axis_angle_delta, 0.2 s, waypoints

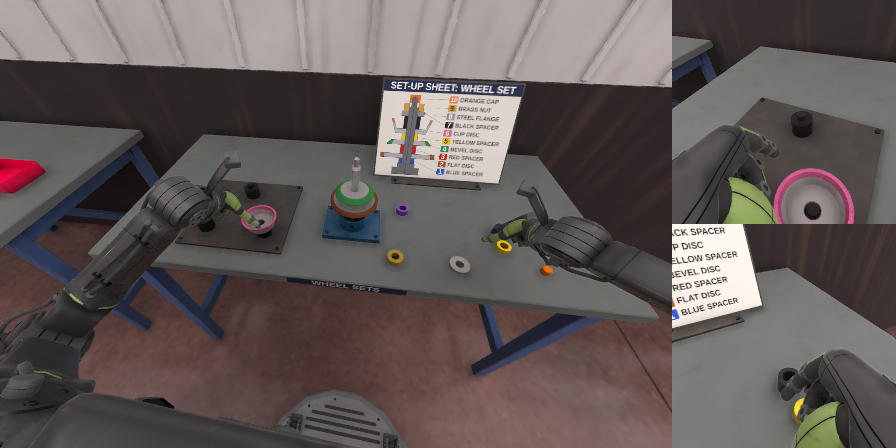R 548 -309 880, 37 36 -85, 69 -73 -1, 32, tips 15 14 124, 15 80 125, 6 44 74, -10 40 66, -21 39 59. L 488 306 915, 36 -33 -87, -66 -75 1, 72, tips 15 13 123, 15 -106 123, 6 -43 74, -10 -40 66, -21 -39 60. Base. Camera 99 13 1343, 66 11 -74, 17 -99 0

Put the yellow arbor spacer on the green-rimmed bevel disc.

right position: -0.8 -5.4 -2.2; rotation: -0.17 0.10 -0.98 8.0; gripper: 3.3; thumb: 0.1 0.0 0.0; middle: 0.0 0.0 -0.1; ring: 0.0 0.0 0.0; little: 0.0 0.0 0.0
left position: -0.1 0.2 -0.3; rotation: 0.73 0.56 0.38 0.4; gripper: 7.1; thumb: 0.0 0.0 0.0; index: 0.0 -0.1 0.0; middle: 0.0 0.0 -0.1; ring: 0.0 0.0 0.0; little: 0.0 0.0 0.0
base: 0.0 0.0 0.0
